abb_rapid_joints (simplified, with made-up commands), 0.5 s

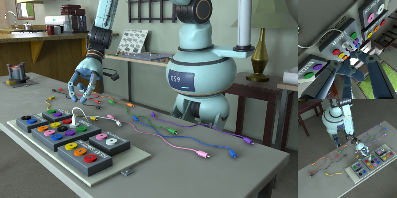R joints 13 41 115 -58 -30 24, 548 -27 820, 58 29 -76, 69 33 64, 24, tips 0 29 103, 14 8 147, -14 8 146. Torso joints 271. Base. Camera 977 730 1068, -67 -68 -28, -71 70 -1
MoveAbsJ [12.6,41.0,114.6,-58.2,-30.3,24.5], v10, fine, tool0;
g_MoveTo 24.2;
Set_thumb [0.0,28.5,102.5];
Set_index [13.6,7.9,146.6];
Set_middle [-13.9,7.9,146.2];
Set_torso [270.7];
Set_base [0.0,0.0,0.0];

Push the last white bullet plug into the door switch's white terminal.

MoveAbsJ [7.9,35.1,119.5,-38.2,-16.9,24.1], v200, fine, tool0;
g_MoveTo 24.5;
Set_thumb [0.0,28.5,101.8];
Set_index [13.9,7.9,146.4];
Set_middle [-14.3,8.3,145.8];
Set_base [-0.2,-0.1,0.0];
